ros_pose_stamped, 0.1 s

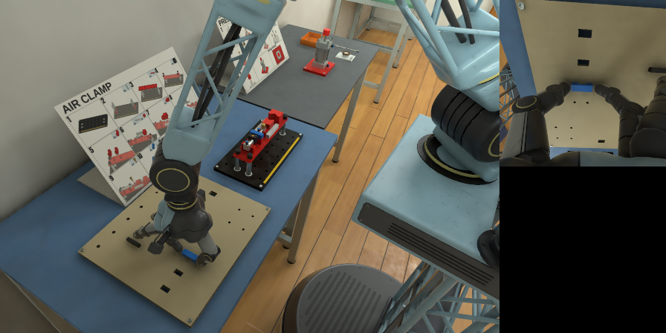R 445 425 886, 0 0 -100, 99 14 0, 44, tips 0 -35 176, 30 125 157, 0 32 178, -30 125 156. Camera 109 683 1547, 42 -60 -68, -79 -61 5
pose: {position: {x: 0.4452, y: 0.4248, z: 0.8863}, orientation: {x: -0.654, y: -0.757, z: -0.001, w: 0.002}}
gripper: {position: 0.0440}
thumb: {thumb_x: 0.0000, thumb_y: -0.0349, thumb_z: 0.1758}
index: {index_x: 0.0303, index_y: 0.1248, index_z: 0.1565}
middle: {middle_x: 0.0000, middle_y: 0.0324, middle_z: 0.1778}
ring: {ring_x: -0.0303, ring_y: 0.1253, ring_z: 0.1563}

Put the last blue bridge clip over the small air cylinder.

pose: {position: {x: 0.4450, y: 0.4242, z: 0.8840}, orientation: {x: -0.654, y: -0.756, z: -0.002, w: 0.002}}
gripper: {position: 0.0444}
thumb: {thumb_x: 0.0000, thumb_y: -0.0354, thumb_z: 0.1760}
index: {index_x: 0.0303, index_y: 0.1242, index_z: 0.1568}
middle: {middle_x: 0.0000, middle_y: 0.0327, middle_z: 0.1780}
ring: {ring_x: -0.0303, ring_y: 0.1245, ring_z: 0.1566}
